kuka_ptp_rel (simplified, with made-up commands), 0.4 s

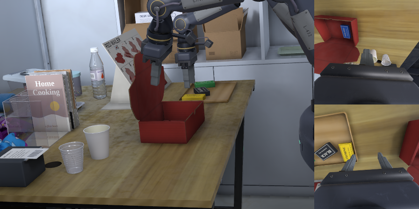R joints -19 46 -39 69 8 69 -10, 574 -270 849, 0 0 -100, 4 100 0, 67. L joints -3 24 0 75 -10 68 -2, 563 226 977, 24 -19 -95, 12 98 -17, 0. Torso joints 387. Base. Camera 160 1603 1296, 27 -93 -26, -96 -25 -10

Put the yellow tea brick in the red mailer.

R: PTP_REL {A1 11.42, A2 3.17, A3 1.87, A4 -8.57, A5 0.69, A6 1.69, A7 -8.56}
L: PTP_REL {A1 0.04, A2 -0.07, A3 0.00, A4 0.08, A5 0.03, A6 -0.04, A7 -0.04}
L: GRIP(3.4)
